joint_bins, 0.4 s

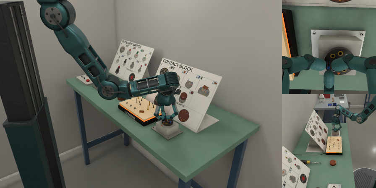R joints 7 24 80 42 -106 92, 507 18 65, 0 0 -100, 4 -100 0, 12, tips 0 -15 137, 12 7 136, -12 7 136. Torso joints 811. Base. Camera 288 -900 650, 10 90 -43, 99 -11 -1

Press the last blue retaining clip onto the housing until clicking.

128 128 129 128 127 129 28 128 128 128 128 128 128 128 128 128 128 128 128 128
